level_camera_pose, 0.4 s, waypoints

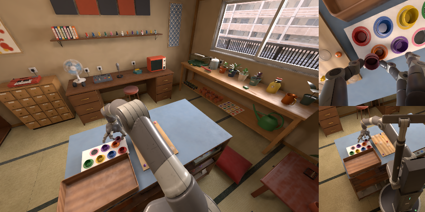R -332 756 566, -3 100 0, -100 -3 -2, 41, tips 0 -33 176, 30 99 175, 0 31 178, -30 106 171. Base. Camera 853, 0 61 79, 100 0 0
R417689392497600500400497498041t500500500i500500500m500500500r500500500 B500500500

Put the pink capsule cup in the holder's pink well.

R384689376497600500400497500027t500506498m500489497r500502499
